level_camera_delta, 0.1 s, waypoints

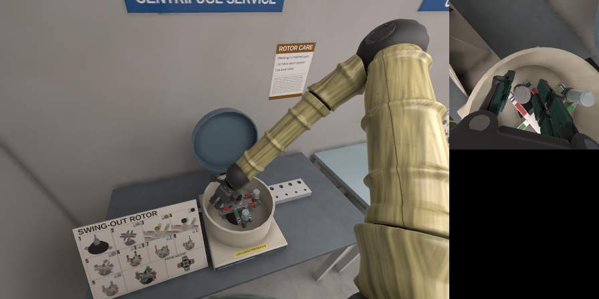R -24 658 488, -31 92 26, 65 0 76, 45. Base. Camera 855, 0 62 79, 100 0 0

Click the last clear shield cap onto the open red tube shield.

R510470490500500500500 B500500500
